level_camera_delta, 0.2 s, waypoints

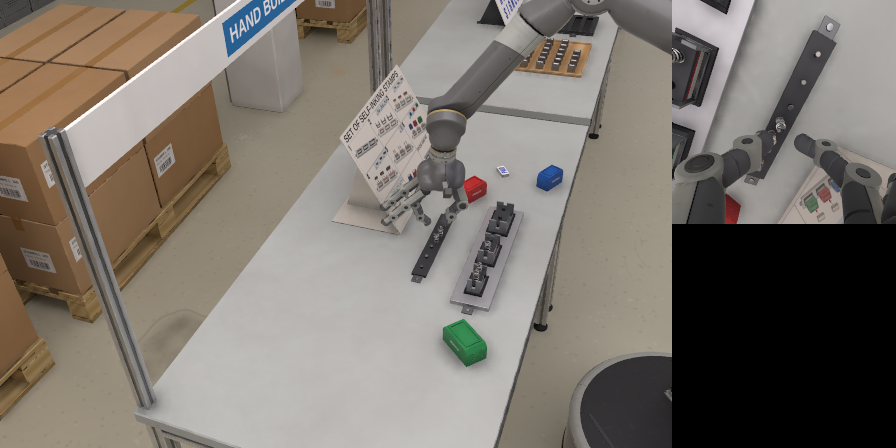R 168 1086 1431, -7 100 0, -100 -7 0, 22, tips 0 -24 176, 30 125 157, 0 22 178, -30 125 157. Base. Camera 2028, -4 60 80, 100 7 0

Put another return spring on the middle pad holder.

R500522500500500500501t500499500i500499501m500500500r500500500 B500500500
